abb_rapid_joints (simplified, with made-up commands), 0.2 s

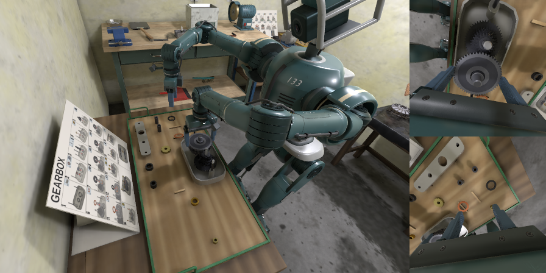R joints 105 57 -102 107 -82 88 -106, 443 -267 169, 0 0 -100, -42 -91 0, 66. L joints 103 6 -108 96 -78 73 -3, 391 -43 108, 0 0 -100, 100 0 0, 101. Torso joints 363. Base. Camera 622 505 676, -31 -67 -68, -93 36 7
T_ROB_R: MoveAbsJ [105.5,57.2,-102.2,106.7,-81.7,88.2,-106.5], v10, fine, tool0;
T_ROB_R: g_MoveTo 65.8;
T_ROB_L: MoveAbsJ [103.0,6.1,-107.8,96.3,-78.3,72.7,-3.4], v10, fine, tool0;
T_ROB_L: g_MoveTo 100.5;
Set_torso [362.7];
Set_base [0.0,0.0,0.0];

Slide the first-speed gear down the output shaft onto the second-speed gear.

T_ROB_R: MoveAbsJ [105.5,57.3,-102.2,106.7,-81.8,88.2,-106.4], v10, fine, tool0;
T_ROB_L: MoveAbsJ [103.0,6.2,-107.8,96.4,-78.4,72.6,-3.3], v10, fine, tool0;
T_ROB_L: g_MoveTo 90.5;
Set_base [-0.1,0.1,0.0];
